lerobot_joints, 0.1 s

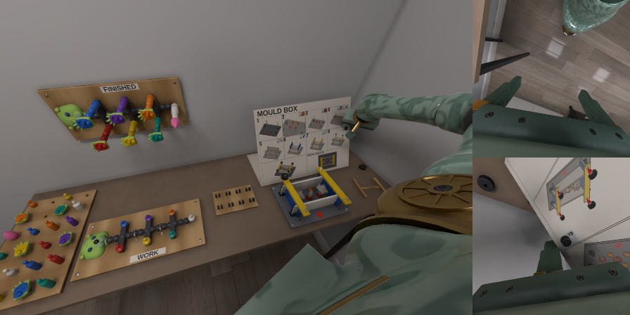R joints 53 94 -74 69 76 -44 74, 348 -824 151, 27 -58 -77, 90 43 0, 0. L joints 13 117 -46 135 97 -51 130, 252 436 130, 2 -2 -100, -99 13 -2, 110. Torso joints 343. Base. Head -36 44. Camera 131 -48 583, 58 -42 -70, -59 -81 0
{"right_j1.pos": 52.5, "right_j2.pos": 94.4, "right_j3.pos": -74.0, "right_j4.pos": 69.3, "right_j5.pos": 76.3, "right_j6.pos": -44.2, "right_j7.pos": 74.0, "right_grip.pos": 0, "left_j1.pos": 13.2, "left_j2.pos": 116.8, "left_j3.pos": -46.0, "left_j4.pos": 134.9, "left_j5.pos": 97.3, "left_j6.pos": -50.5, "left_j7.pos": 130.1, "left_grip.pos": 100, "t1.pos": 342.9, "forward.pos": 0.0, "left.pos": 0.0, "turn_left.pos": 0.0, "pan.pos": -35.8, "tilt.pos": 44.2}

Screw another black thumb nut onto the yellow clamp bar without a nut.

{"right_j1.pos": 52.4, "right_j2.pos": 94.8, "right_j3.pos": -73.6, "right_j4.pos": 73.0, "right_j5.pos": 73.5, "right_j6.pos": -46.4, "right_j7.pos": 79.0, "right_grip.pos": 0, "left_j1.pos": 13.1, "left_j2.pos": 116.7, "left_j3.pos": -45.9, "left_j4.pos": 134.8, "left_j5.pos": 97.4, "left_j6.pos": -50.6, "left_j7.pos": 130.0, "left_grip.pos": 100, "t1.pos": 342.9, "forward.pos": 0.1, "left.pos": 0.1, "turn_left.pos": 0.0, "pan.pos": -35.8, "tilt.pos": 44.2}
